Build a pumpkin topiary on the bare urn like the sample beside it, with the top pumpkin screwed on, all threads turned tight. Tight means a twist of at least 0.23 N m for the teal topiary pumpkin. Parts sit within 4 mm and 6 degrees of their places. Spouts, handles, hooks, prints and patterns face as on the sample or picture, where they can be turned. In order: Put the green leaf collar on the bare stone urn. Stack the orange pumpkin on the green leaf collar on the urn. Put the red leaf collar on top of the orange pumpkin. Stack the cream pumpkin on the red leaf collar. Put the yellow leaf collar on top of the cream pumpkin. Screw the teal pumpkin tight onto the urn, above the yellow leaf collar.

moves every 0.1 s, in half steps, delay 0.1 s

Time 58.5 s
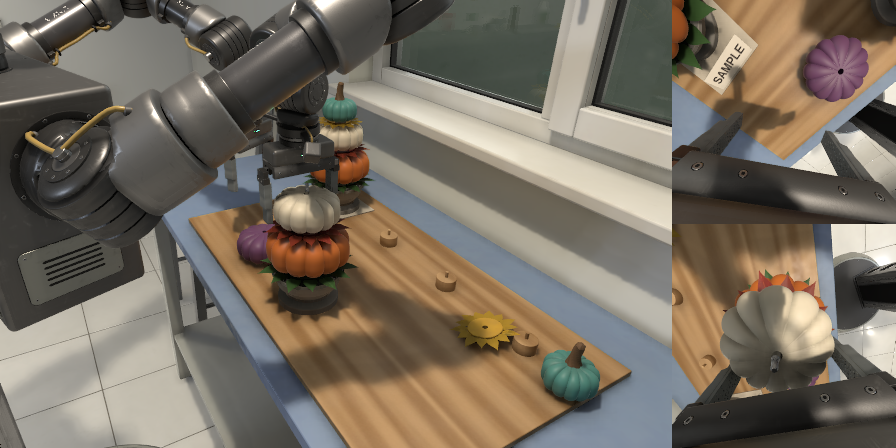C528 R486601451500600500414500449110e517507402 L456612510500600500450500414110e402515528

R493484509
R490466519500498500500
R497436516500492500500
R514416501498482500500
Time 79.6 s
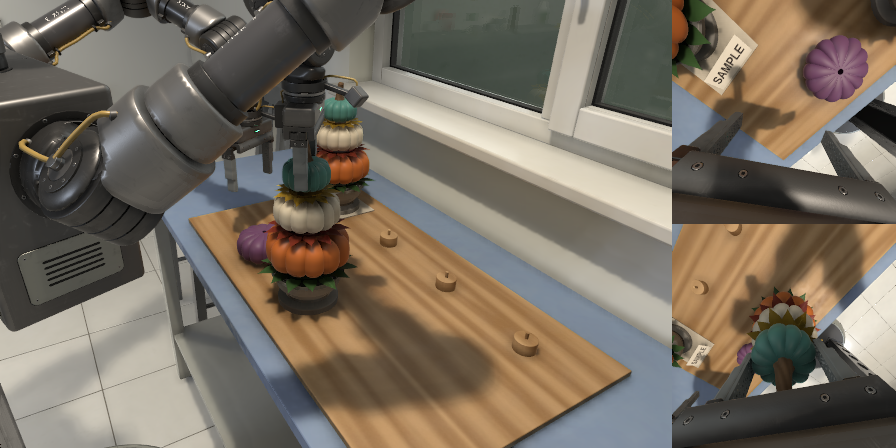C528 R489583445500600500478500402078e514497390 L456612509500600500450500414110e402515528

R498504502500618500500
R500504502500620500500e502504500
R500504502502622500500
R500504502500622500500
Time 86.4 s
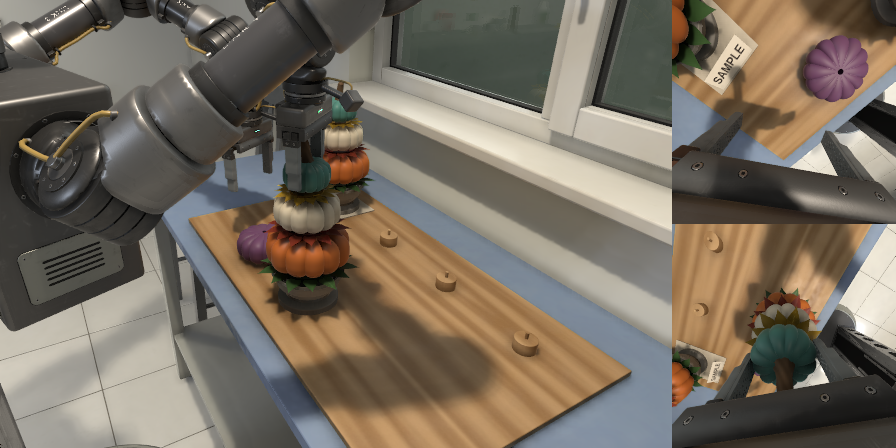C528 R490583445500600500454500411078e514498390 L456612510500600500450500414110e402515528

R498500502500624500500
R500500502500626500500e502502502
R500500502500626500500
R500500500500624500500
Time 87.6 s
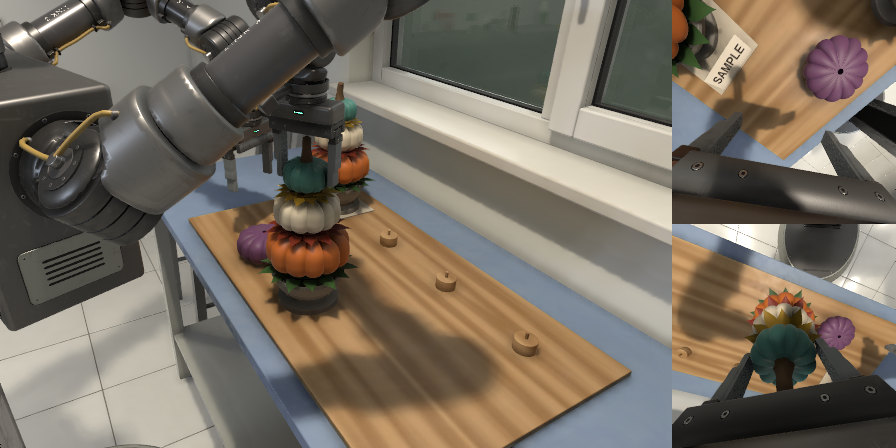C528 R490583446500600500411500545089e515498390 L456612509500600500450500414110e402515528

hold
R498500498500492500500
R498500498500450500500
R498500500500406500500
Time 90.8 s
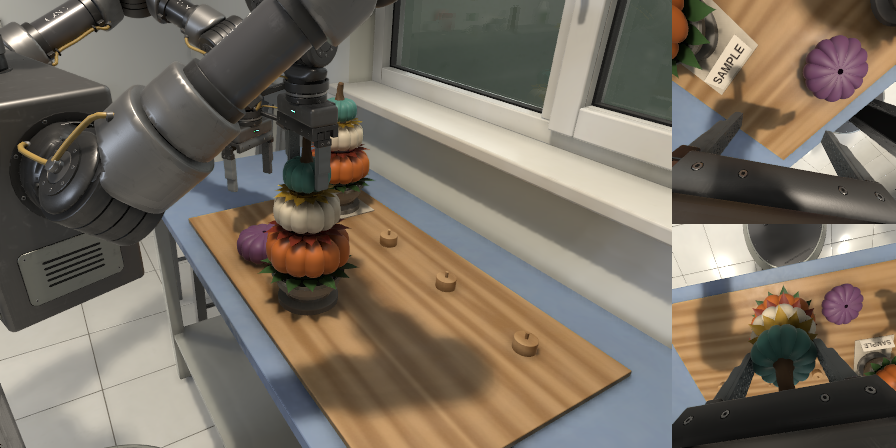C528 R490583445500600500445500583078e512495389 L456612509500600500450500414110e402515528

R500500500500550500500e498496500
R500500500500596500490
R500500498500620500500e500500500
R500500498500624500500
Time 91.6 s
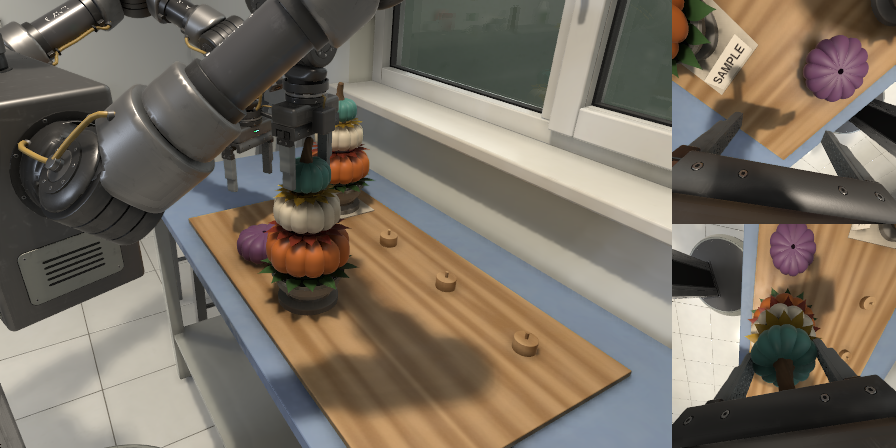C528 R490583445500600500568500574078e513496389 L456612510500600500450500414110e402515528

R498500498500624500500
R498502498500624500500e500500500
R496502498500624500500
R496502498500626500500
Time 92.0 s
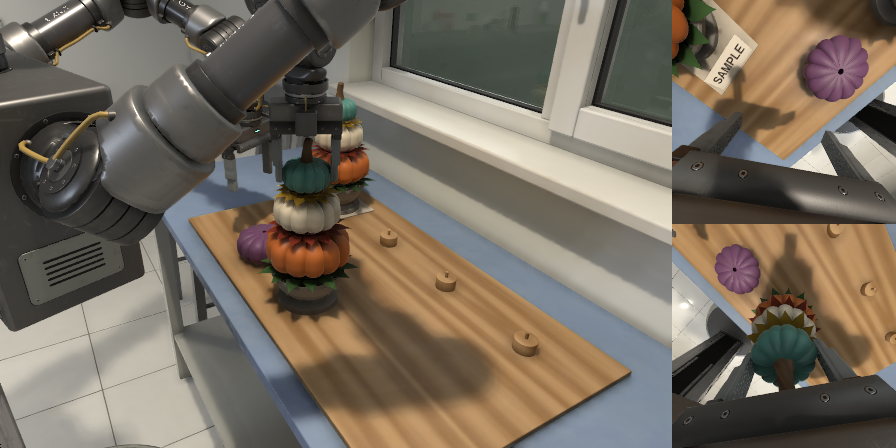C528 R490583445500600500600500495078e513496389 L456612510500600500450500414110e402515528

R496502498500624500500e502502500
R496502500500622500500
R496502500500624500500
R496502500500624500500e502502502
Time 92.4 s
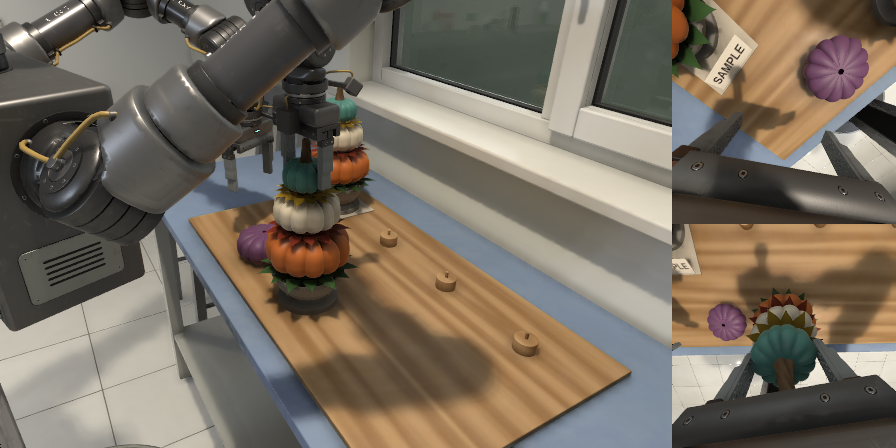C528 R490583445500600500559500419078e513497389 L456612510500600500450500414110e402515528

R496502502500626500500
R496502502500624500500
R496502502500626500500e502502502
R498502502500624500500
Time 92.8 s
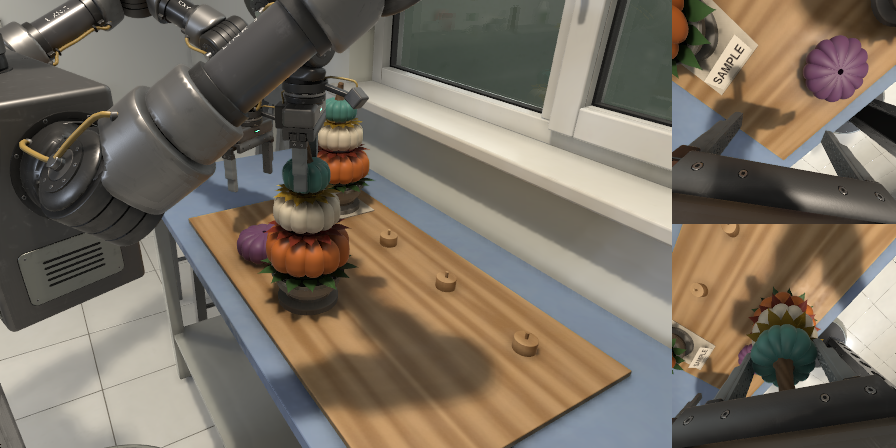C528 R490583445500600500475500403078e514497390 L456612509500600500450500414110e402515528

R498502502500624500500
R498502502500624500500e502502502
R498502502500624500500
R500502502500624500500
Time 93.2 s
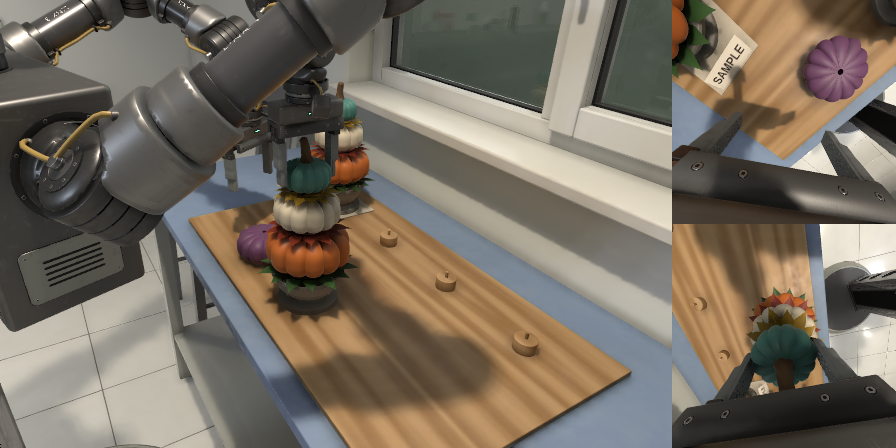C528 R490583445500600500409500458078e514498390 L456612509500600500450500414110e402515528

R500502502500624500500e502504500
R500502502500616500500
R500502502500576500500
R500502502500532500500
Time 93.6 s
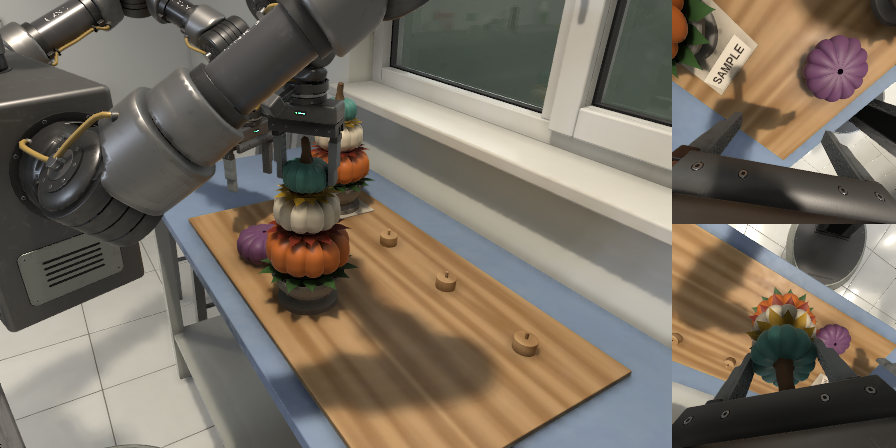C528 R490583445500600500408500539078e515499390 L456612509500600500450500414110e402515528

hold
hold
R500502502500498500511
hold
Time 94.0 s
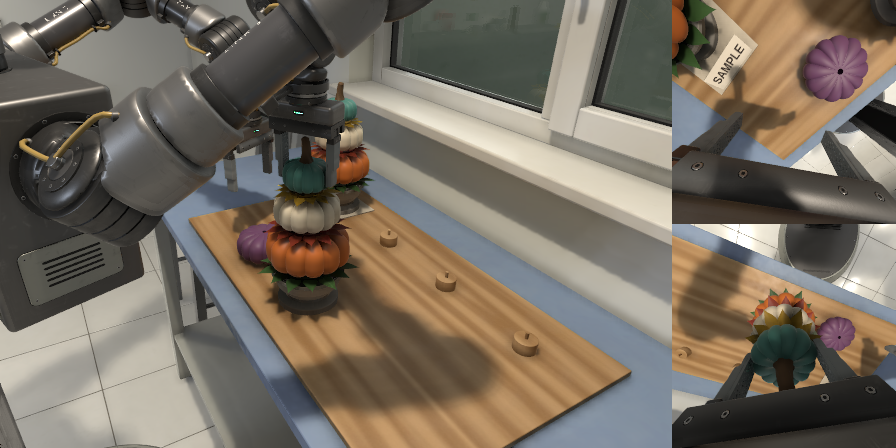C528 R490583445500600500411500545078e515499390 L456612509500600500450500414110e402515528

hold
hold
R498500500500492500500
R498498500500452500500
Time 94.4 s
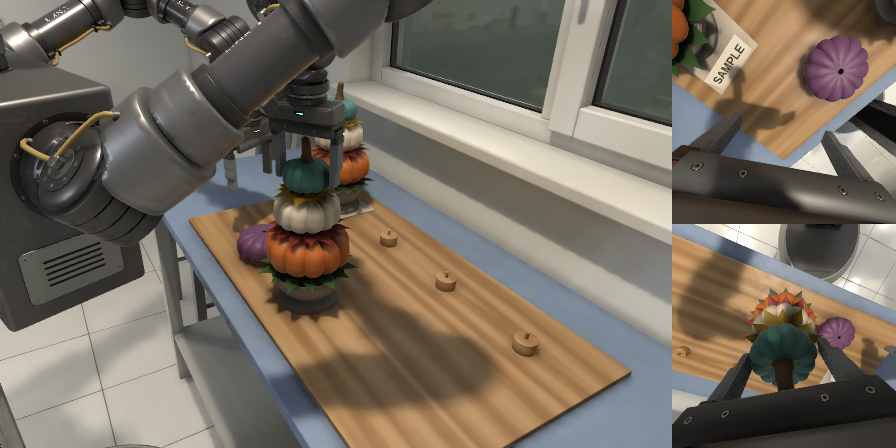C528 R490583446500600500410500544089e515499390 L456612510500600500450500414110e402515528

R498498500500406500500e496492500
R498500500500380500500
R498500500500376500500
R498500500500376500500e496496498
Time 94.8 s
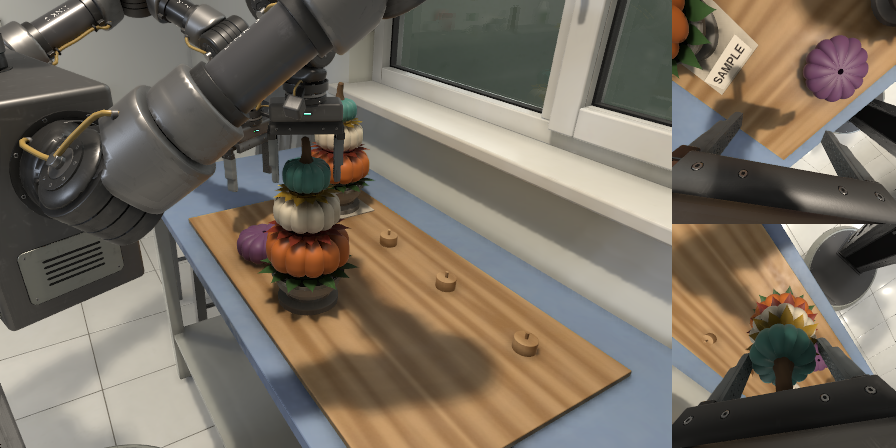C528 R490583446500600500402500480089e514498390 L456612510500600500450500414110e402515528

R498500498500376500500
R498500498500374500500
R498498498502376500500e496494498
R500498498502376500500
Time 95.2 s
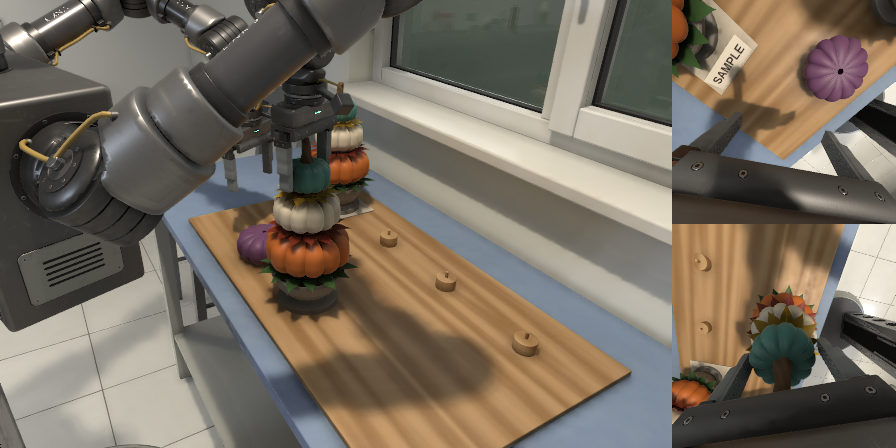C528 R489583445500600500454499411089e514498390 L456612509500600500450500414110e402515528

R500498498500374500500
R500500498500376498500e496498500
R500500498500376500500
R500500498500374500500
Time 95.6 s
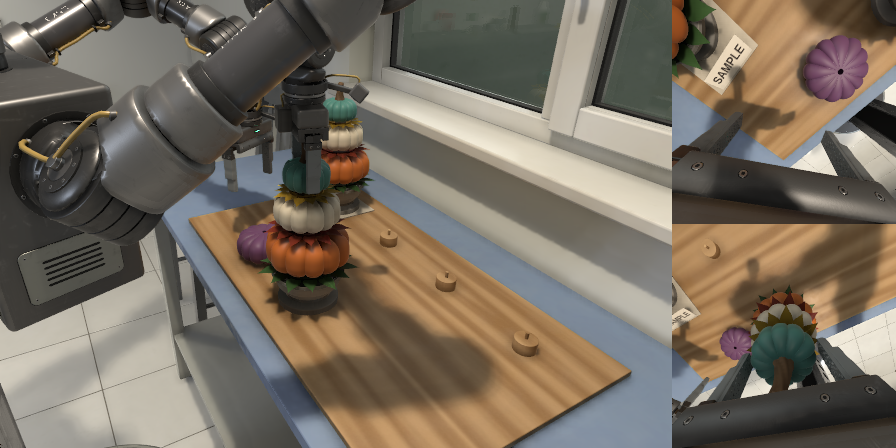C528 R489583445500600500539500408089e514497389 L456612510500600500450500414110e402515528

R500500498500376500500e498496498
R502500498500378500500
R502500500500378500500
R502500500500376500500e498496498
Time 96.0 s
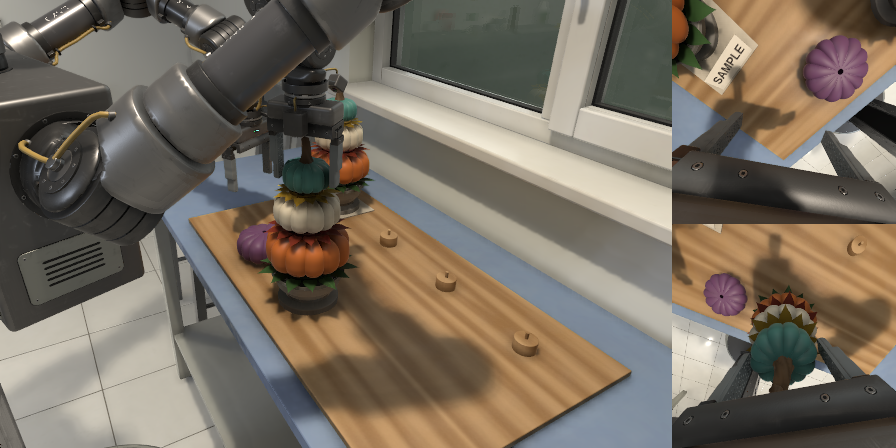C528 R490583445500600500596500472089e513497389 L456612509500600500450500414110e402515528

R502500500500374500500
R500498500500374500500
R500498502500376500500e496496498
R502500502500376500500
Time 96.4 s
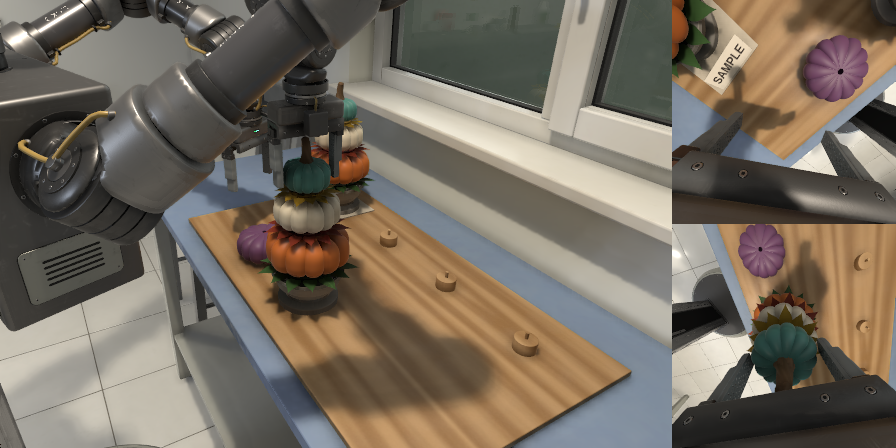C528 R490583445500600500582500557089e513496389 L456612510500600500450500414110e402515528

R502500502500376500500
R500500502500376500500e498496500
R500500502500376500500
R500498502500374500500e496494500
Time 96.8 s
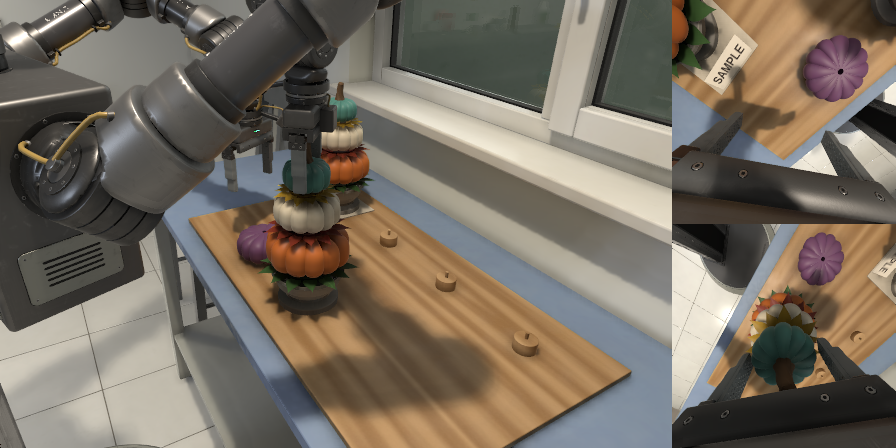C528 R490583445500600500508500600089e512496389 L456612510500600500450500414110e402515528

R500498502500384500482
R500500500500424500500
hold
hold
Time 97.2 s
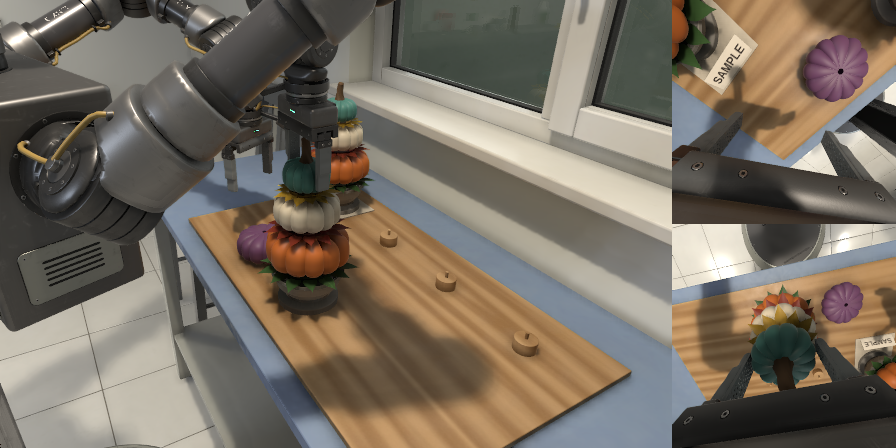C528 R490583446500600500445500583079e512495389 L456612510500600500450500414110e402515528

hold
hold
R500500500500508500500
R500500500500548500490e498498500
R500500498500594500500
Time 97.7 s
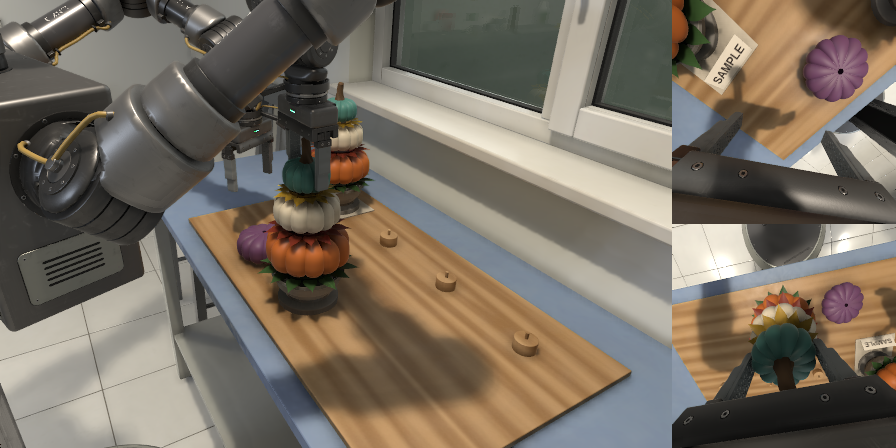C528 R490583445500600500449500586078e512495389 L456612510500600500450500414110e402515528

R500502498500618500500
R498502498500624500500e502502500
R498502498500624500500
R498502498500624500500
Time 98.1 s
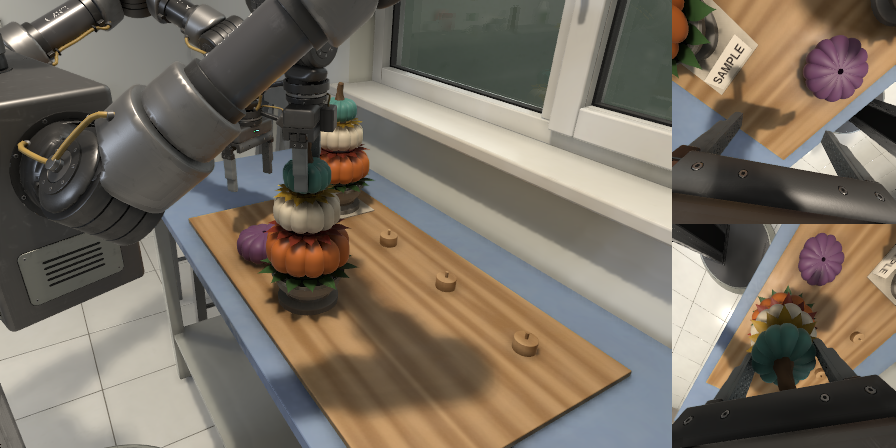C528 R490583445500600500529500596078e512496389 L456612510500600500450500414110e402515528

R498504498500624500500e502502498
R498504498500624500500
R496504498500622500500
R496504498500626500500e504504500
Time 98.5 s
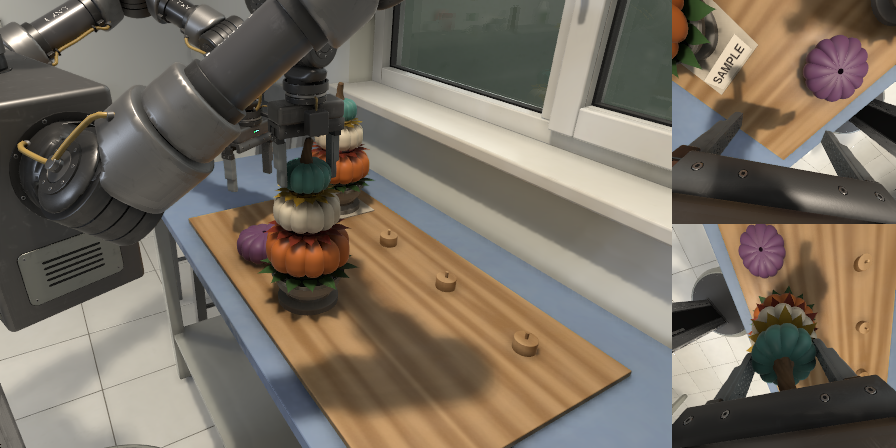C528 R490583445500600500592500538078e513496389 L456612510500600500450500414110e402515528

R496504498500624500500
R496506500500624500500e502502502
R496506500500624500500
R496506500500624500500
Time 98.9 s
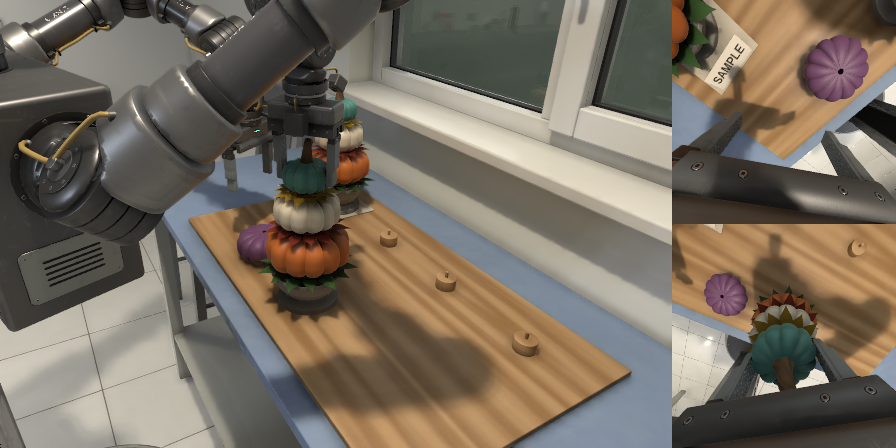C528 R490583445500600500588500453078e513497389 L456612510500600500450500414110e402515528

R498506500500626500500e504504502
R498508500500624500500
R498508502500624500500
R498508502500626500500e502504504
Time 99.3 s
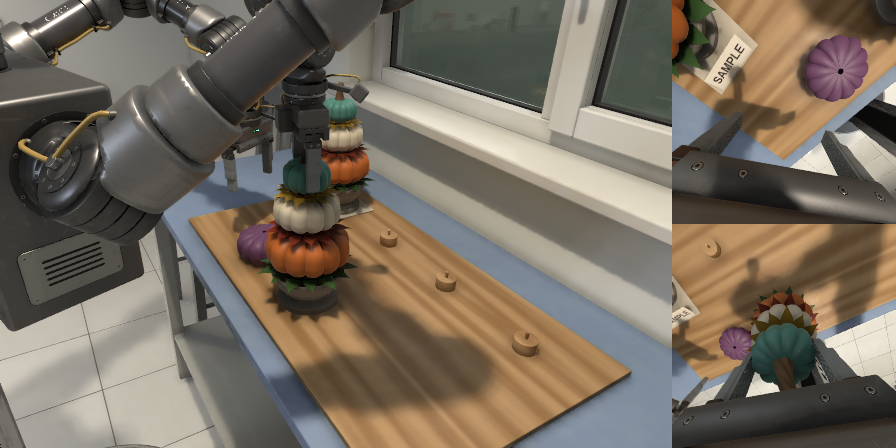C528 R489583445500600500519500402078e514497389 L456612510500600500450500414110e402515528

R498508502500624500500e500502504
R498510502500622500500e502504504
R500510502500622500500e506506505
R500510502500624500500e506506505
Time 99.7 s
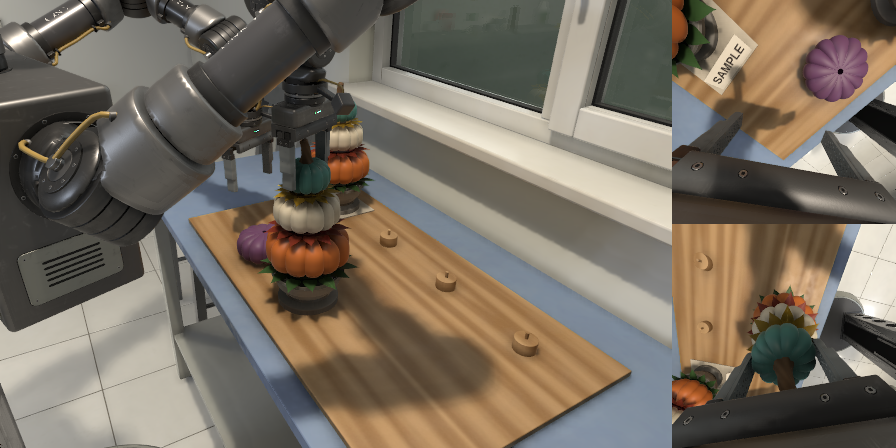C528 R490583446500600500436500423078e514497390 L456612509500600500450500414110e402515528

R500510500500624500500e506508505
R500512500500624500500e506508505
R500512500500626500500e506508505
R500512500500616500500e506510505
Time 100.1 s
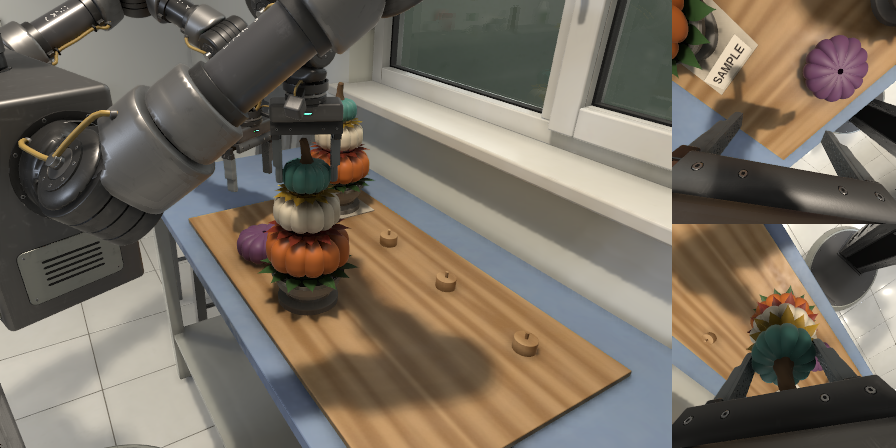C528 R490583446500600500400500501078e514498390 L456612509500600500450500414110e402515528

R500512500500574500500e504508504
hold
hold
R500512500500500500500
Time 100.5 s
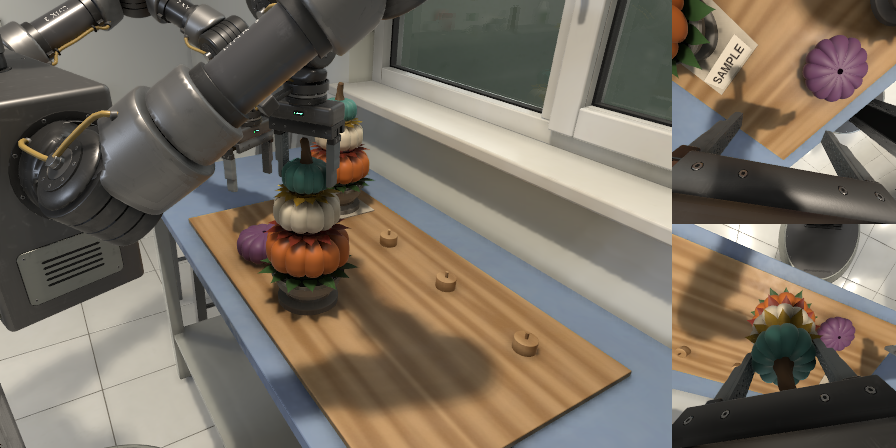C528 R490583446500600500410500544078e514498390 L456612509500600500450500414110e402515528

hold
R500508500
R498502500
R498500500500498500511
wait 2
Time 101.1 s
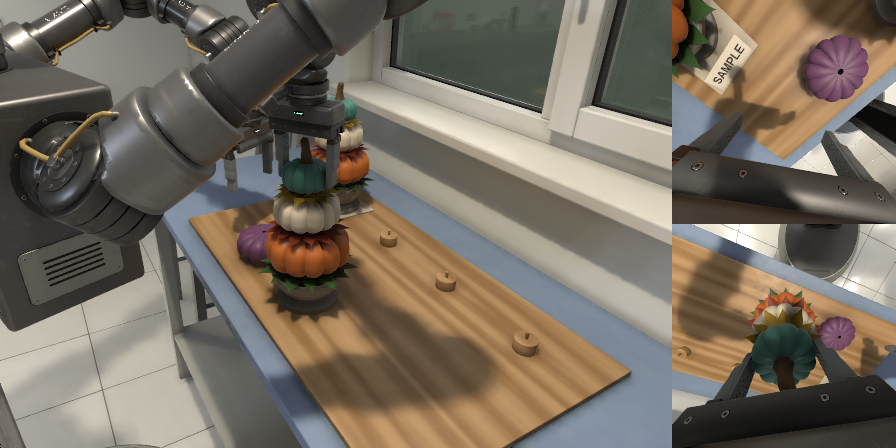C528 R490583446500600500410500545079e514498390 L456612510500600500450500414110e402515528

R500500500
R500500500500480500500
R500500500500442500500
R498500500500414500500
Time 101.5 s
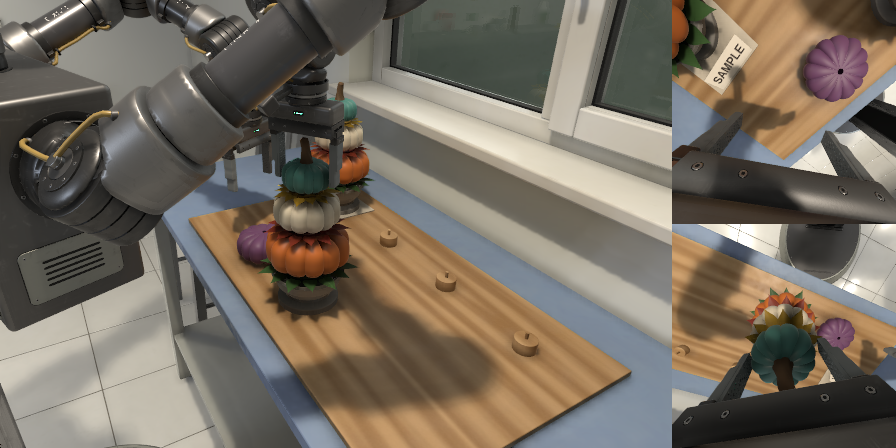C528 R490583446500600500408500540089e514498390 L456612510500600500450500414110e402515528

R498500500500402500500e494494501
R498500500500402500500
R498498500500402500500
R498498500500422500482
